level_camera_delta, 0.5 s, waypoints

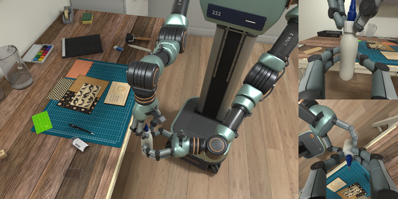R -5 641 431, 4 100 -7, -75 -1 -66, 17, tips 0 -18 144, 12 13 146, -12 20 146. L -5 715 430, -99 7 13, 14 1 99, 32, tips 0 25 145, 12 -24 146, -12 -25 146. Camera 833, 0 75 66, 100 0 0

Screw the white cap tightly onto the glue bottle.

R497502499504612497485t500514494i500497499m500480493 L501500500501499500486t500467484i500527489m500529489
